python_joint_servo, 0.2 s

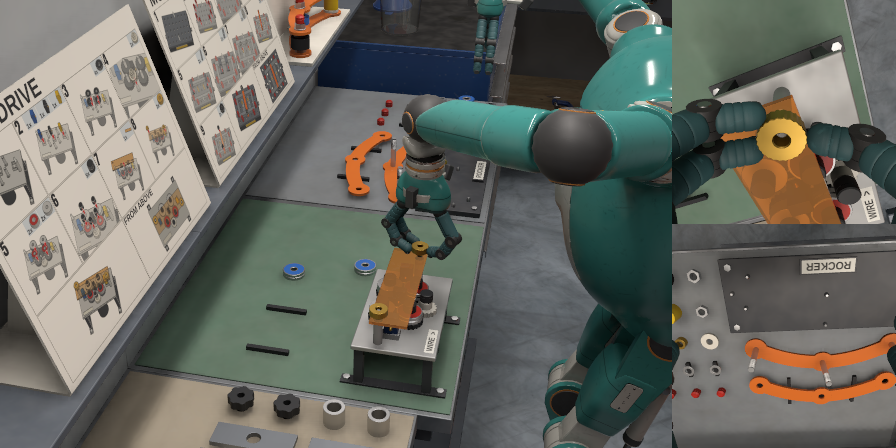R joints 80 91 -37 126 -64 105 150, 321 -296 252, 0 0 -100, -1 100 0, 126, tips 0 -75 146, 12 74 147, -12 74 147. L joints 115 91 -105 126 -76 74 -152, 362 302 131, -1 0 -100, -91 40 1, 22, tips 0 21 130, 12 -18 131, -12 -18 132. Torso joints 476. Base. Camera 215 1522 919, 20 -83 -52, -97 -23 0
right.servo_j([1.390, 1.595, -0.654, 2.196, -1.119, 1.839, 2.614])
right.gripper.move(0.126)
right.move_thumb(0.000, -0.075, 0.146)
right.move_index(0.012, 0.074, 0.147)
right.move_middle(-0.012, 0.074, 0.147)
left.servo_j([2.011, 1.595, -1.841, 2.191, -1.328, 1.291, -2.654])
left.gripper.move(0.022)
left.move_thumb(0.000, 0.021, 0.130)
left.move_index(0.012, -0.018, 0.131)
left.move_middle(-0.012, -0.018, 0.132)
torso.move(0.476)
base.move(0.000, 0.000, 0.000)

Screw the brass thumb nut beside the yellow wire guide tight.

right.servo_j([1.391, 1.596, -0.653, 2.197, -1.119, 1.839, 2.613])
left.servo_j([2.002, 1.600, -1.830, 2.192, -1.328, 1.293, -2.203])
left.gripper.move(0.031)
left.move_thumb(0.000, 0.026, 0.130)
left.move_index(0.012, -0.024, 0.131)
left.move_middle(-0.012, -0.024, 0.131)
